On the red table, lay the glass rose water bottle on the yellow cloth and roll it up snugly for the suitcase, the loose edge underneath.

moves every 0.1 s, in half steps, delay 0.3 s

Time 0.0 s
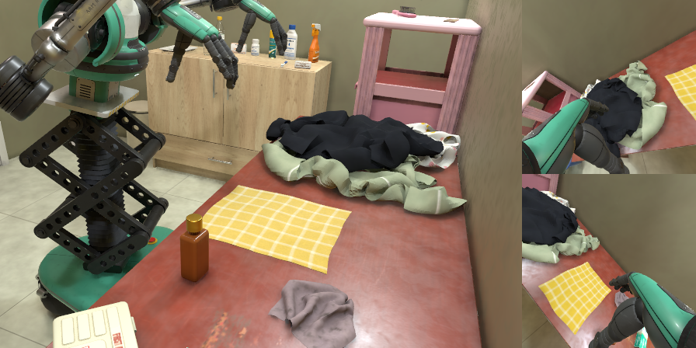C525 R474543448501600500600499492096t515488623i521606624m504606625r487607622l472604602e388552443 L502542545500600499400500507096t515512623i521394624m504394625r487393622l472396602e470512631

hold
B501496497
B505486490
B509472481
B513459473
B516449466
B518443462
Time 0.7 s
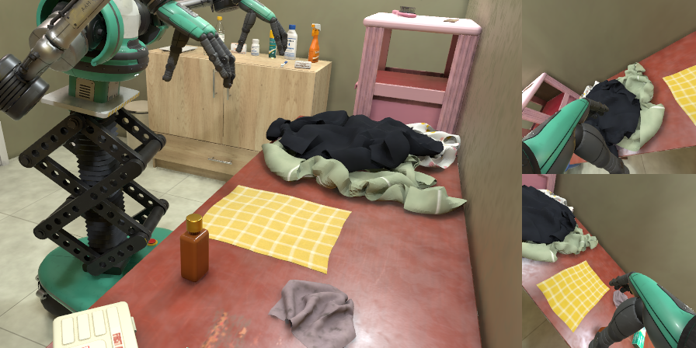C525 R472542442501600499599499490096t515488623i521606624m504606625r487607622l472604602e386552437 L503542538500600498401501510096t515512623i521394624m504394625r487393622l472396602e474512623

B518441461
B517443462
L497498503 B516450466
B513460473
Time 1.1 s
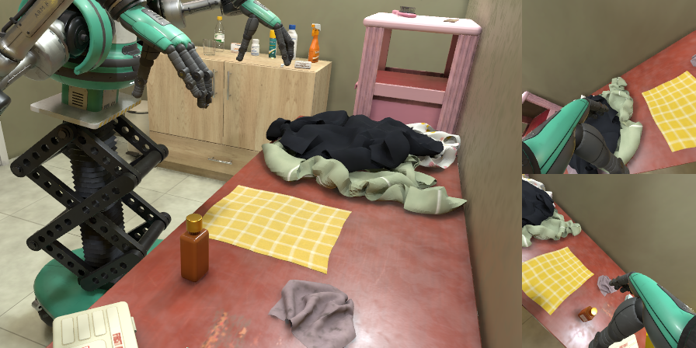C525 R463544407500600500598500479096t515488623i521606624m504606625r487607622l472604602e377552414 L504542500500600499402500521096t515512623i521394624m504394625r487393622l472396602e484512589

B509473482
B504487491
R498492513
hold
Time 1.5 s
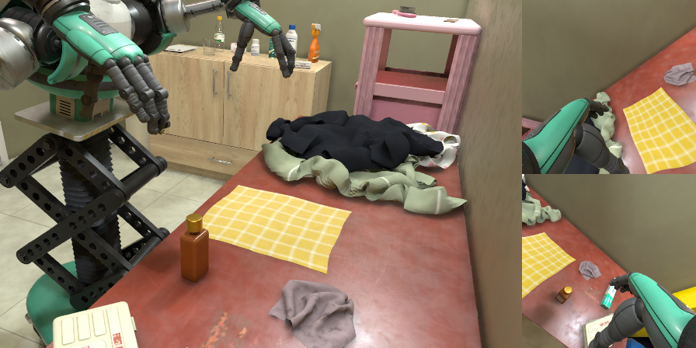C525 R454544383501600501596500472096t515488623i521606624m504606625r487607622l472604602e369552397 L502543471500600500404500528096t515512623i521394624m504394625r487393622l472396602e489512563

hold
hold
hold
hold
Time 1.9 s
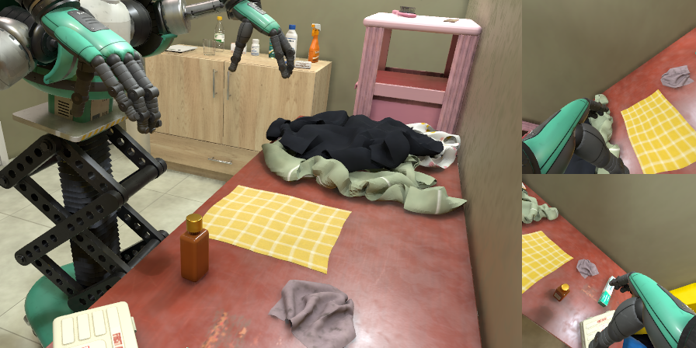C525 R453543384501600500596499471096t515488623i521606624m504606625r487607622l472604602e368552397 L502542472500600499404500529096t515512623i521394624m504394625r487393622l472396602e489512562

hold
R507522502514502495500t500502501i500498501m500498500r500498500l500499501
R516550499529506489500t500507501i500493501m500492500r500492500l500495503
R520564495534508487500t500511501i500489501m500488500r500488500l500492504
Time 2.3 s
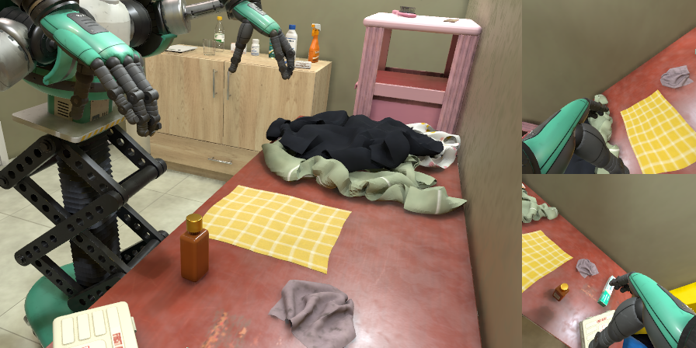C525 R453543383500600500596500471096t515488623i521606624m504606625r487607622l472604602e368552396 L502542471500600499404500529096t515512623i521394624m504394625r487393622l472396602e489512562

R520562495534506487500t500512500i500487500m500488500r500488500l500492504
R518562499536506485500t500511500i500489500m500489500r500489500l501492504
R518562499536506485500t500510501i500496501m500497500r500494500l501494502
R518562499534508487500t500503500i500499500m500499500r500499500l501500500
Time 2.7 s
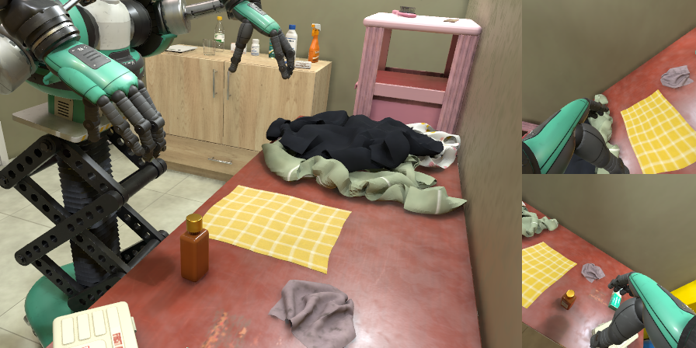C525 R457555383509597522594498467080t515499624i521594626m504595625r488595622l472597606e368562400 L502542471500600499404500529096t515512623i521394624m504394625r487393622l472396602e489512562

R520562498534508487500t500504500i500499500m500499500r500499500l500499500
R518564499534506487500t501516499i500491500m500494500l499500500
R518564499534506487500t500499500i500500499m500498500
R520564500534508487500i500501500m500499500r500499500
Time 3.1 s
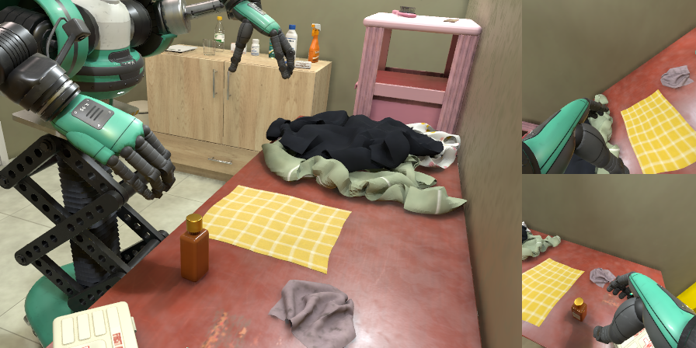C525 R462568384520587545592498462068t515507625i521589626m504590625r488590622l473592608e368572407 L502542471500600499404500529096t515512623i521394624m504394625r487393622l472396602e489512562

R520566500534508487500
R518570507534506487500i500501500
R517574515534504487500t500499500
R516580523533502485500
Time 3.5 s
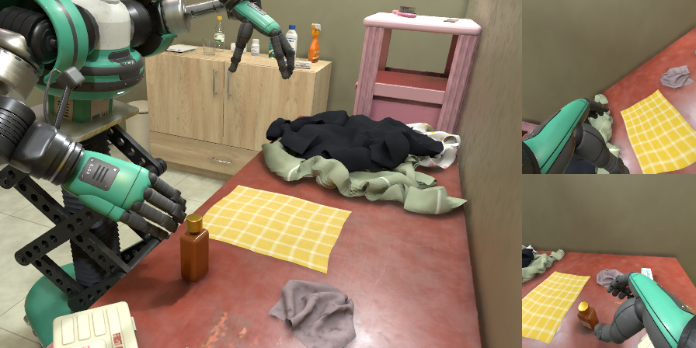C525 R466581385531571564590499457065t515507625i521588626m504588625r488588622l472590609e370581414 L502542471500600499404500529096t515512623i521394624m504394625r487393622l472396602e489512562

R515578527530500485500
R509550521519500491500
R503518509
hold
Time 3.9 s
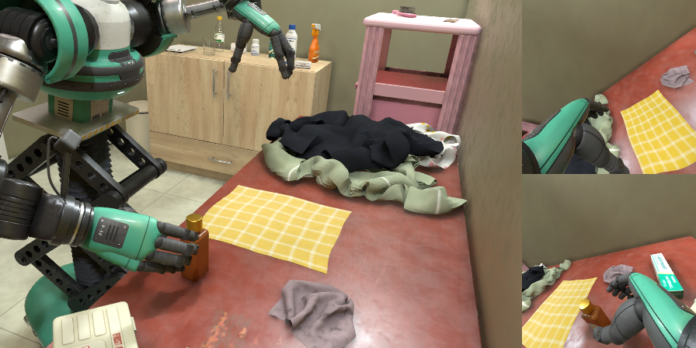C525 R470596389538550578590500456066t515506625i521587625m504588625r488588622l472590609e374590422 L502542471500600499404500529096t515512623i521394624m504394625r487393622l472396602e489512562

R499500501500500500500
R500500503t500502500i500497500m500497500r500497500l500496500
R508512514500502500500t500504500i500495500m500495500r500495500l500494500
R514524529t500504500i500495500m500495500r500495500l500495500
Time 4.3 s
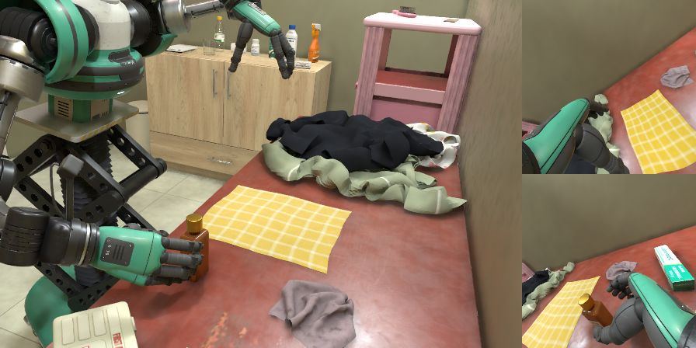C525 R470598391539547579590500456066t515506625i521587625m504588625r488588622l472590609e374591424 L502542471500600499404500529096t515512623i521394624m504394625r487393622l472396602e489512562

R516530537500504500500t500504500i500495500m500495500r500495500l500497500
R516530537t500504500i500497500m500497500r500497500
R516530537500504500500t500507500i500496500
R515530533t500501500i500499500
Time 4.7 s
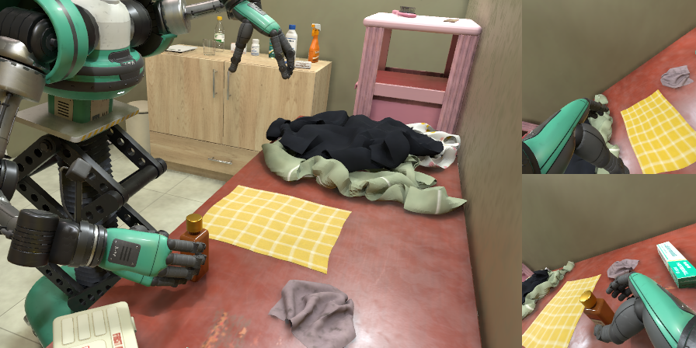C525 R473603395540547579589500455057t515510625i521582625m504582625r488582622l472584609e374593428 L502542471500600499404500529096t515512623i521394624m504394625r487393622l472396602e489512562

R509518521t499500500
Rt500499500i500501500
R500500500
R500500500t500502500i500497500m500497500r500497500l500497500
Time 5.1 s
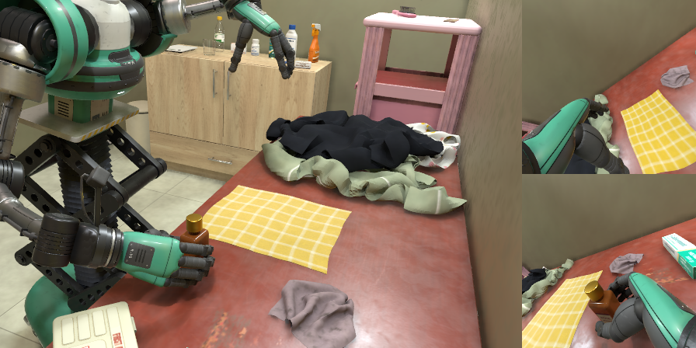C525 R476608402541547578588500453051t515514625i521579625m504580625r488581622l472583609e373596432 L502542471500600499404500529096t515512623i521394624m504394625r487393622l472396602e489512562

Rt500505500i500495500m500495500r500495500l500495500
Ri500495500m500495500r500495500l500495500
Rt500505500i500495500m500495500r500495500l500495500
Rt500504500i500495500m500495500r500495500l500495500
Rt500504500i500498500m500495500r500495500l500495500
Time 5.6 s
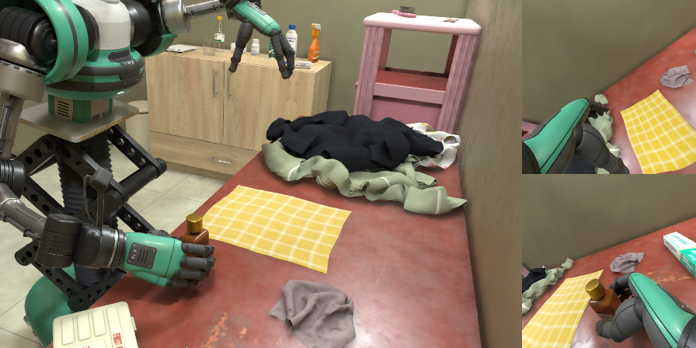C525 R476609402541547578588500453044t515517625i521575625m504576625r488577622l472578609e373596433 L502542471500600499404500529096t515512623i521394624m504394625r487393622l472396602e489512562

Rt500504500i500501500m500499500r500495500l500495500
Rt500505500m500501500r500495500l500495500
Rt500505500r500499500l500495500
Rt500506498i500496499m500497499r500498499l500498500
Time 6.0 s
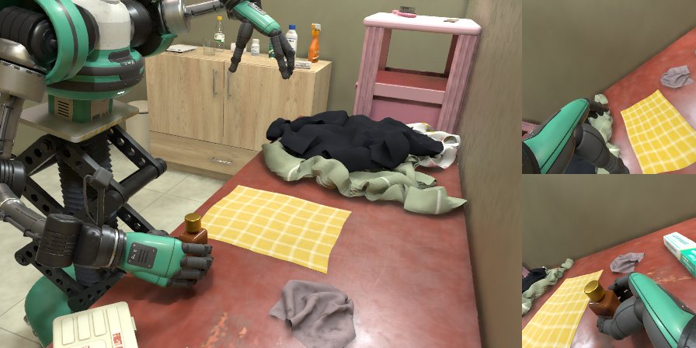C525 R476608402541547578588500453036t515522625i521573625m504572626r488571622l472572609e373596433 L502542471500600499404500529096t515512623i521394624m504394625r487393622l472396602e489512562

Rt501516495i500490498m500494498r500497499
Rt502526492i500485497m500491498r500496499
Rt502527491m500492498r500496499
Ri499486497m500492498r500495499l500499500
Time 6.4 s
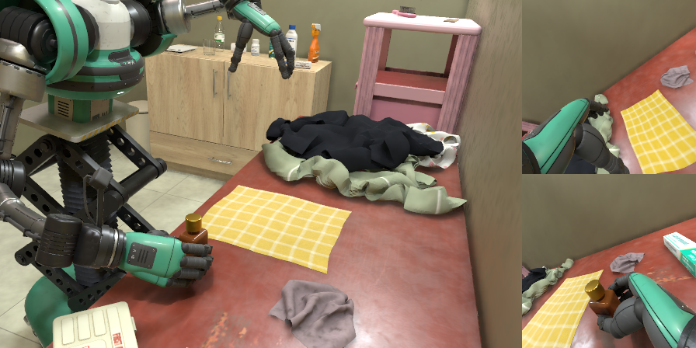C525 R476608402541547578588500453032t515524624i521571625m504571625r487571622l472568609e373596433 L502542471500600499404500529096t515512623i521394624m504394625r487393622l472396602e489512562

hold
Rm500491497
Rr501495499
hold
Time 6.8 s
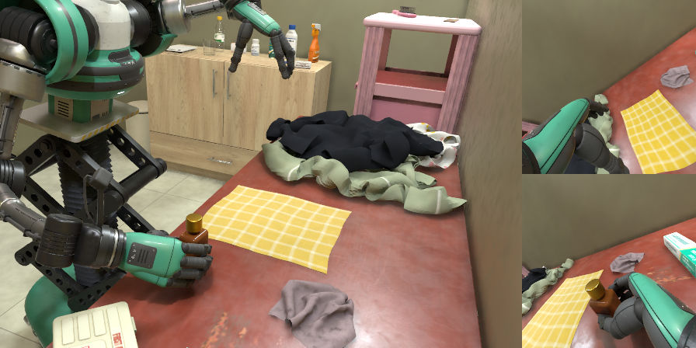C525 R476608402541547578588500453030t516526624i521571625m504571625r487571622l472568609e373596433 L502542471500600499404500529096t515512623i521394624m504394625r487393622l472396602e489512562

hold
R499500499
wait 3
R501472501499500501500 L513514505502512496500t500495501i500505501m500506500r500506500l500504502
R505450509494500503500 L527528508504524493500t500489501i500511501m500511500r500511500l500508504
R518454522481500507500e488486479 L534534512504528493500t500489501i500512501m500512500r500512500l500508504
R528478535471498514500e491486479 L534532512503528492500t500487500i500512500m500512500r500512500
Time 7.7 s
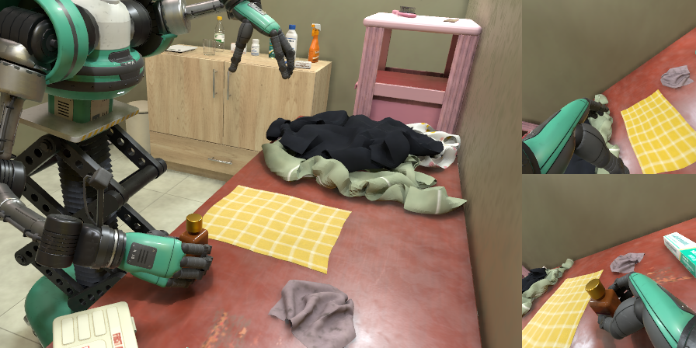C525 R476607402541547578588500453030t516526624i520571625m503571625r488570622l472567609e373595432 L502543472501600500405501532096t515511623i521396625m504395625r488395622l472397603e489513563

R534494542467496515500e499488479 L532534511503528492500t500488500i500511500m500512500r500512500l501506503
R536498543464496515500 L532534511503530492500t500495500i500499500m500503500r500506500l501507503
R536502543464498515500 L535534511503530492500t500489500i500505500m500503500r500506500l500510502
R534500545464498515500t500525491i500485496 L534534512503528492500t500498500i500502500m500502500r500502500l500505501
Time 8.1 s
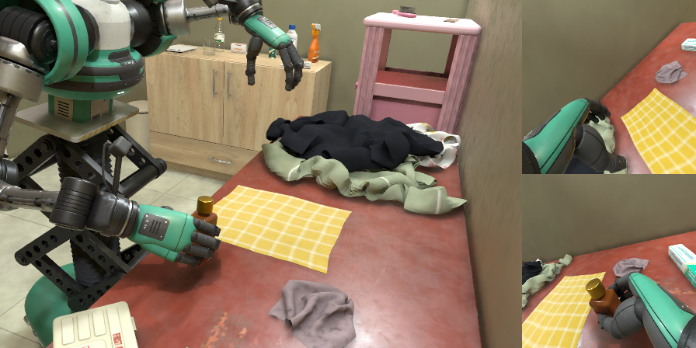C525 R481602408536563569589499454030t516526624i520571625m503571625r488570622l472567609e372593428 L510550474507600502414505550069t515495624i521412626m504411625r488411622l472405607e491518570

R534500545464496515500 L532534511503528492500t500497500i500503500m500505500r500504500l500504500
R536500543464496515500 L532534511503528492500m500501500
R537502545464496515500 L532534511503528492500t500485499i500507500m500503500
R537504545464496515500 L534534512503528492500t500499500i500501500
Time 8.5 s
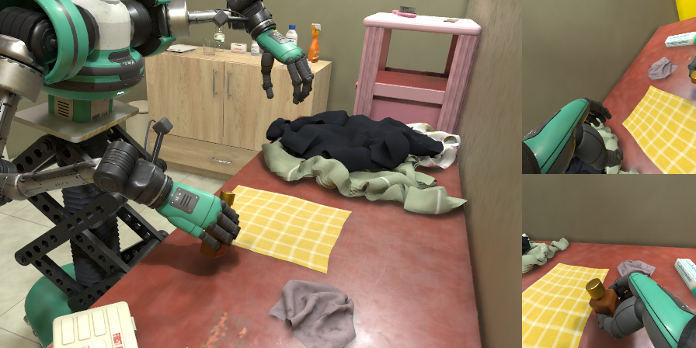C525 R488603416526582550590498457030t516526624i521571625m503571625r488570622l472567609e375590423 L517557476514599503427509568059t515489624i521415626m504415625r488416622l473414609e491523576

R534504545464496515500 L534534512503528492500t500497500i500501500e497514525
R534502545466498513500 L534534512503528492500t500507500i500500499
R536502546466498513500 L532532511503530492500i500501500
R536504546464496515500 L532534511503530492500i500501500
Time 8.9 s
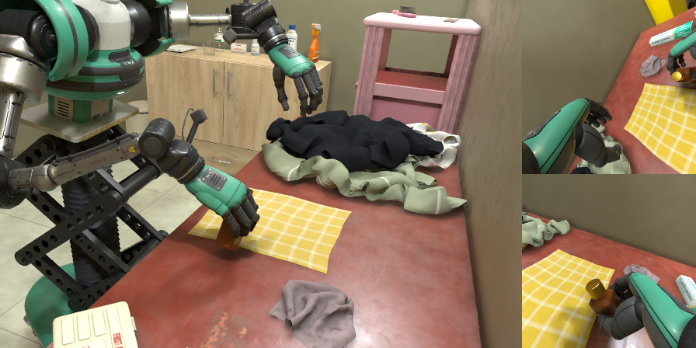C525 R496605424515595528592497460030t516526624i521571625m503571625r488570622l472567609e385589419 L525565478521598502443510581052t515484624i521417626m504418625r488418622l473415609e491527582

R537504545464496515500 L534534512503528492500
R536504543464496515500 L534536512503528492500
R536504546464496515500 L532534511503528492500
R536506546464496515500 L532532511503530492500
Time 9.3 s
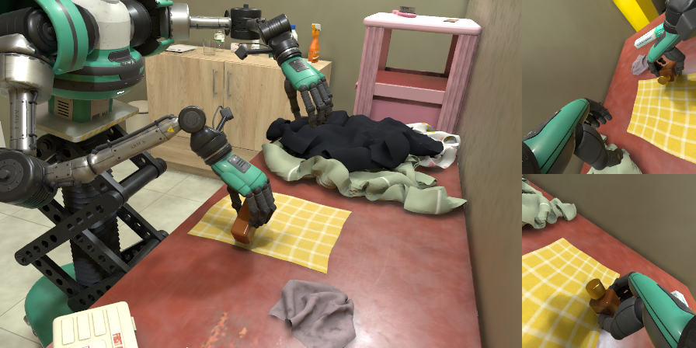C525 R503606432504600503593497462030t516526624i521571625m503571625r488570622l472567609e400588420 L532572480527596500462511592055t515488624i521418626m504418625r488418622l473415609e490531585

R536506546464496515500 L534532512503530492500
R536506546464496515500 L534534512503528492500
R533508543464496515500t499525492 L532532511503528492500
R529512539469498513500 L532532511503530492500
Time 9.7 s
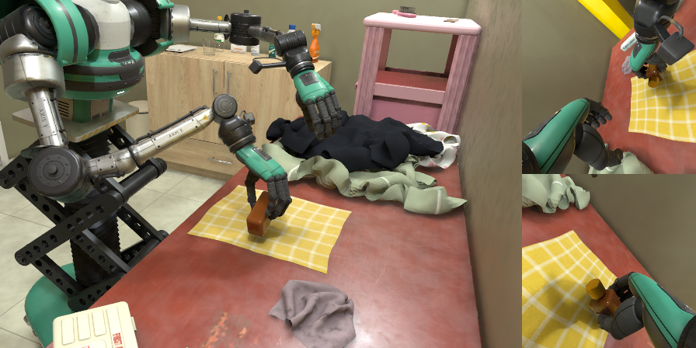C525 R510608440493597477594499465030t516526624i521571625m503571625r488570622l472567609e416587427 L539579482532595496483510598055t515488624i521418626m504418625r488418622l473415609e490535586

R521518527479498509500 L532534511503530492500e500518492
R512524516 L532534511503530489500
R504530507497500500500 L532532511503530489500
R500530503 L529530511503528492500
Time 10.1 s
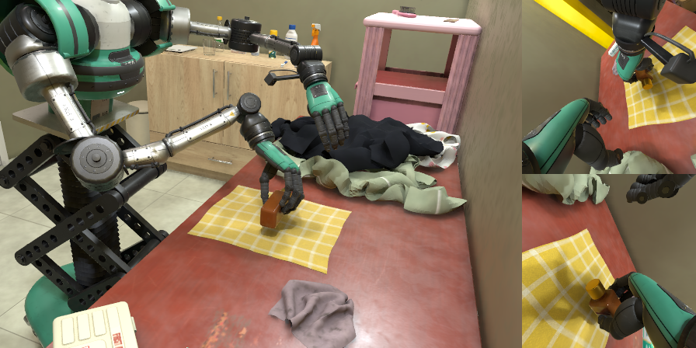C525 R516610447484589457594500467030t516525624i521571625m504571625r488570622l472567609e428584435 L547586484536593491504508600055t515488624i521418626m504418625r488418622l473415609e490539584

R499520501 L518520507503516494500
hold
L500498500
L500498500500500500500
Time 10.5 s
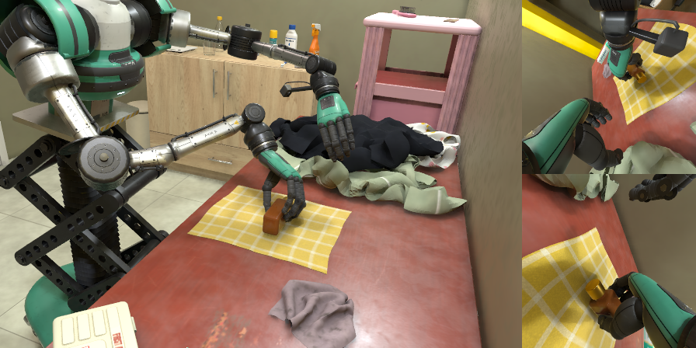C525 R517616448484588456594500467031t516525624i521571625m504571625r488570622l472567609e427586436 L553592486540591486521505598055t515488624i521418626m504418625r488418622l473415609e490544581

hold
R500500500
hold
hold
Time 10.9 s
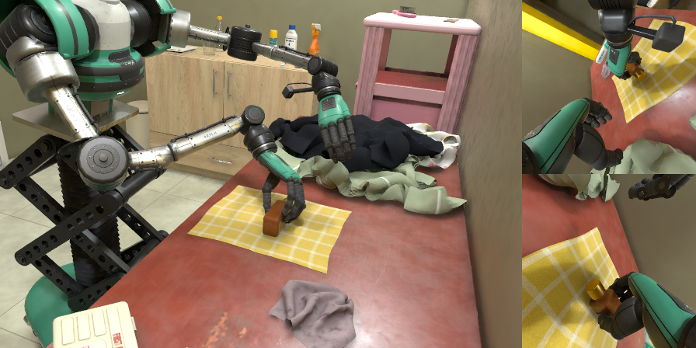C525 R517616448484588456594500467031t516525624i521571625m504571625r488570622l472567609e427586436 L553592486540591486522505597055t515488624i521418626m504418625r488418622l473415609e490544581

L497498500
hold
hold
L500498500
hold
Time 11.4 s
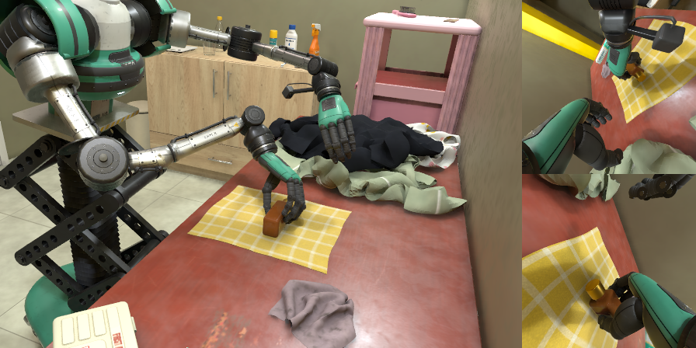C525 R517617448484588456594500467031t516525624i521571625m504571625r488570622l472567609e427586436 L553592486540591486522505598055t515488624i521418626m504418625r488418622l473415609e490544581

hold
Rt499513497i500493499m501496499r500498499
Rt499500500i500499500m500499500r500499500
Rt500499500i500501500m500501500r500501500l500501500
Rt500499500i500502500m500502500r500502500l500502500
Rt500499500i500503500m500503500r500503500l500503500
Rt500498500i500503500m500503500r500503500l500504500
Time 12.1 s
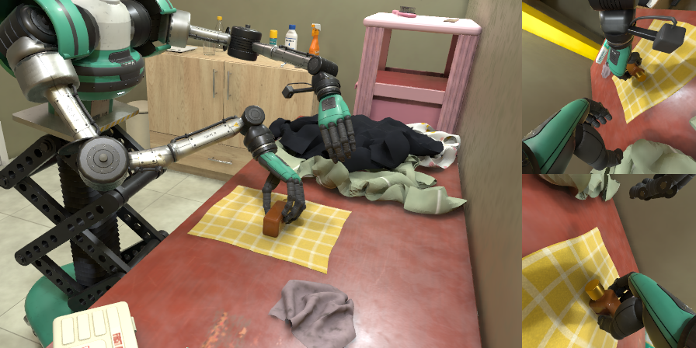C525 R517617448484588456594500467033t515523624i521571625m504571625r487571622l472567609e427586436 L553592486540591486522505598055t515488624i521418626m504418625r488418622l473415609e490544581

Rt500491500i500507500m500507500r500508500l500512500
Rt500492500m500505500l500512500
Ri500503500
Rm500501500r500501500
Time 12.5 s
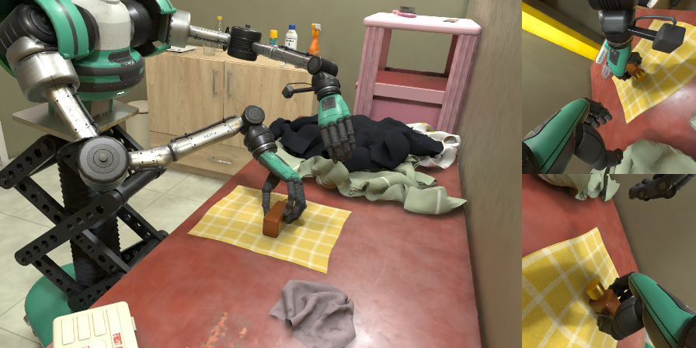C525 R517616448484588456594500467038t516521624i521575625m504575625r487574622l472571609e427586436 L553592486540591486522505598055t515488624i521418626m504418625r488418622l473415609e490544581

Rl501500500
hold
R499480499
R499444499
R504430493499490499500t499498500i500503500m500503500r500503500l500503500
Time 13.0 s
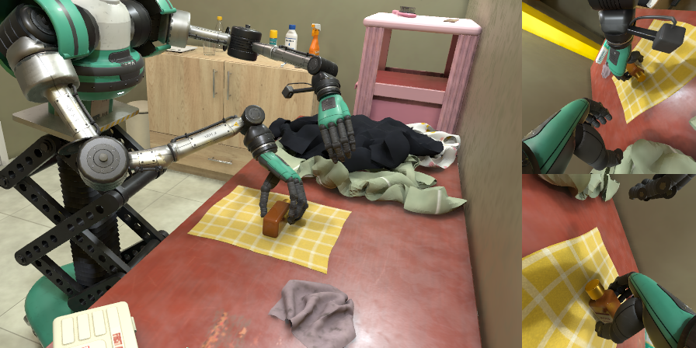C525 R517617448484588456594500467050t516514624i521579625m504579625r487580622l472582609e427586436 L553592486540591486522505598055t515488624i521418626m504418625r488418622l473415609e490544581

R510444482499474499500
R513472468499458499500r500502500l500502500 L500506489499500499500
R518492455499444496500t500499500 L499520467499500496500
R521506450497438494500 L500530450499500493500
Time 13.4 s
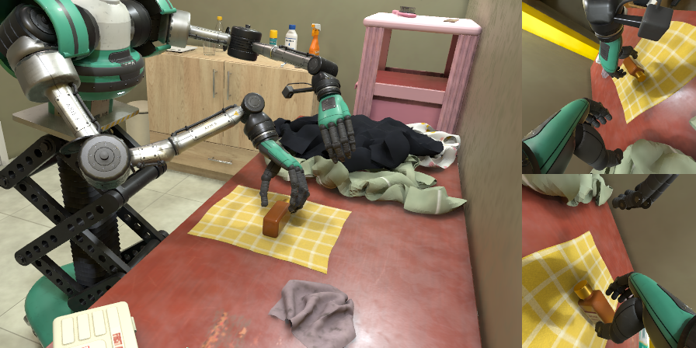C525 R517606447487588454596499472053t515513624i521580625m504581625r487581622l473584609e428583433 L553592486540591486522505597055t515488624i521418626m504418625r488418622l473415609e490544581

R521508447497434494500e448474428 L500532445499500490500
R524508447499434496500e453466431 L500532445497500491500
R524506447499434496500 L500532448497500491500
R522508445500434494500 L500532448497500491500
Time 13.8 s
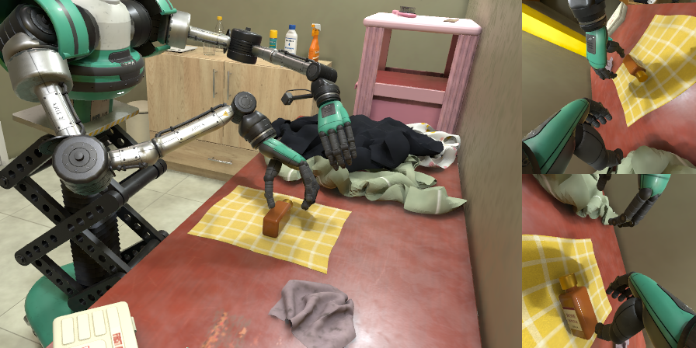C525 R522605438508587451599497511055t515512624i521582625m504582625r487582622l473585609e419580420 L553597479543589486522505597055t515488624i521418626m504418625r488418622l473415609e490547574

R524506444499434493500 L501532449496500490500
R524508444499434493500 L498534452497500491500
R525510445499436496500 L498534458499500493500
R529520458500450494500 L495536463499498496500e490510460
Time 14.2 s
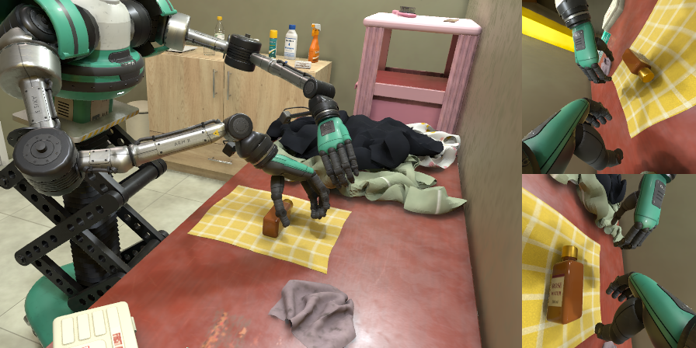C525 R528607428532586459583496556055t515512624i521582625m504582625r487582622l473585609e413572409 L553603468548586484522506597055t515488624i521418626m504418625r488418622l473415609e489550564

R532536481502474496500 L494538470e488512464
R524538496 L495528480499500499500e489512474
R513518502 L496514490
R503504500
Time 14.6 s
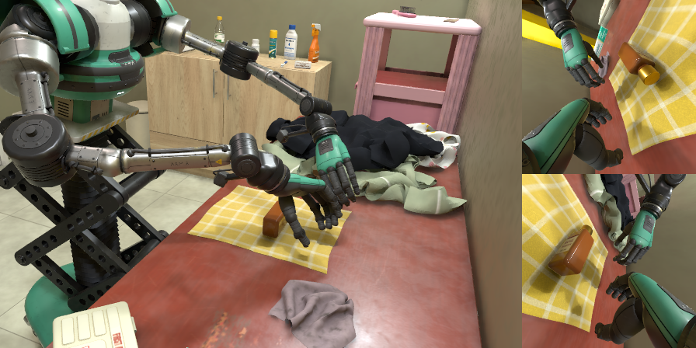C525 R534610419548584474555494583055t515512624i521582625m504582625r487582622l473585609e417569409 L553611459551584484521506598055t515488624i521418626m504418625r488418622l473415609e487553555

hold
hold
R497514500 L503514509
R496528501 L505526514
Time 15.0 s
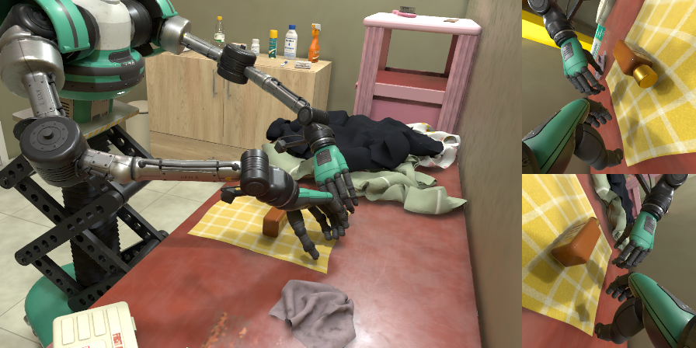C525 R537614419548584475554494584055t515512624i521582625m504582625r487582622l473585609e419569410 L552614457552584483522506597055t515488624i521418626m504418625r488418622l473415609e486555553

R496532501 L504530513
R499522501 L501522504
R497512500 L499514499
hold
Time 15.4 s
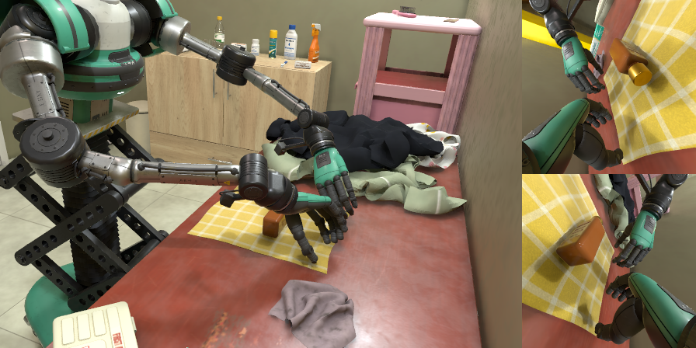C525 R536618419548584475554494584055t515512624i521582625m504582625r487582622l473585609e419571411 L553618459552584483522506597055t515488624i521418626m504418625r488418622l473415609e485557553

hold
R501506499t503500500
hold
Rt503502500i500498500m500498500r500498500l500498500 Lt502497500i500501500m500502500r500502500l500502500
